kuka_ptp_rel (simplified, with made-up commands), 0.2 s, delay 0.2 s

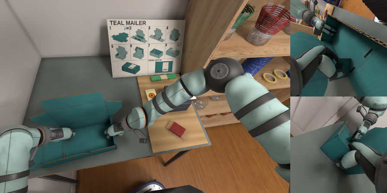R joints 98 25 -123 91 2 -10 98, 454 45 15, 15 4 -99, 22 97 7, 3, tips 11 34 103, 20 49 104, 3 51 103. L joints 30 30 -8 87 93 -98 -55, 523 222 39, 38 4 -93, 8 99 7, 0, tips 15 -26 92, 17 -40 90, 5 -38 53. Torso joints 296. Base. Camera 230 78 654, 47 -32 -82, -43 -90 11

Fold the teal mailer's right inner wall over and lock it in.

R: PTP_REL {A1 -1.39, A2 3.11, A3 0.67, A4 -0.58, A5 -3.78, A6 5.19, A7 -4.16}
R: GRIP(0.0)
R: SET_thumb({thumb_x -0.6, thumb_y 0.0, thumb_z -1.4})
R: SET_middle({middle_x 0.7, middle_y 1.6, middle_z 0.5})
L: PTP_REL {A1 -1.08, A2 -1.11, A3 -1.24, A4 3.44, A5 -3.99, A6 1.74, A7 4.99}
